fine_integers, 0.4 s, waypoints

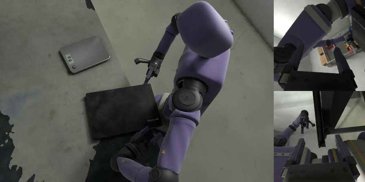R 215 -52 12, 6 100 0, 0 0 -100, 68. L 109 232 139, -45 -89 -7, 65 -27 -71, 68. Camera 200 483 951, 4 -44 -90, -92 -36 14
21495,-5205,1204,-15667,408,-458,6800,10911,23166,13873,12532,17520,-19898,6800

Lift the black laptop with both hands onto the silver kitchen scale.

21518,-5220,1203,-15668,409,-462,6800,10081,22445,14237,5674,17321,-19508,6800
